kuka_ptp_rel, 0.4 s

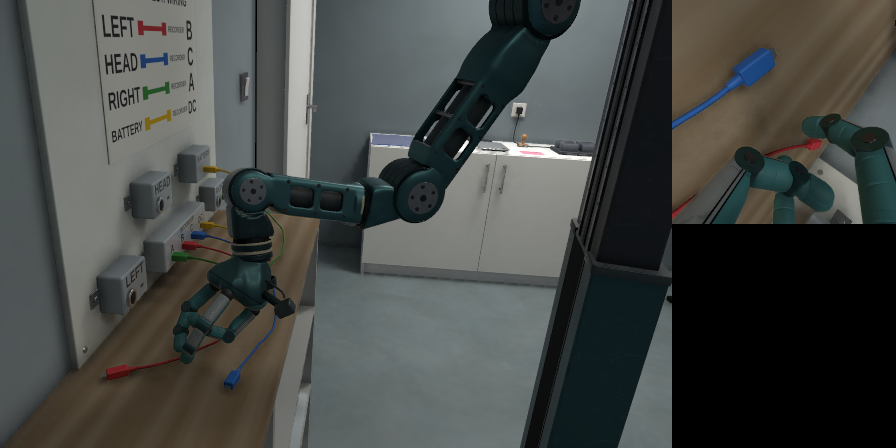R joints -36 25 74 15 -101 -5, 469 366 26, 34 59 -73, 67 40 63, 40, tips 0 29 107, 24 14 152, -24 14 152. Torso joints 787. Base. Camera 128 901 455, 25 -91 -35, -96 -28 6

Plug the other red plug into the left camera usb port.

PTP_REL {A1 -3.06, A2 7.21, A3 -9.54, A4 -10.17, A5 8.19, A6 -2.06}
